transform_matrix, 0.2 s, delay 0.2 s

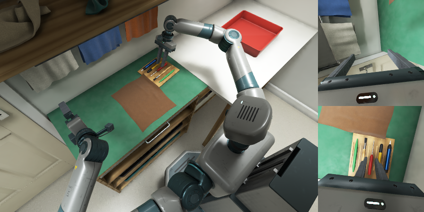R 698 -205 67, -2 30 -96, 100 8 0, 29. L 580 399 251, 91 0 -42, -42 0 -91, 128. Base. Camera 84 365 903, 39 -35 -85, -67 -74 0
right matrix: -0.076 0.997 -0.022 0.698 0.952 0.079 0.296 -0.205 0.296 0.002 -0.955 0.067; gripper: 0.029
left matrix: 0.002 -0.422 0.907 0.580 -1.000 -0.003 0.001 0.399 0.002 -0.907 -0.422 0.251; gripper: 0.128
base: 0.000 0.000 0.000

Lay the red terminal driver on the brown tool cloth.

right matrix: -0.079 0.997 -0.008 0.702 0.987 0.079 0.138 -0.207 0.138 0.003 -0.990 0.037
left matrix: 0.002 -0.422 0.907 0.580 -1.000 -0.003 0.000 0.400 0.003 -0.907 -0.422 0.251
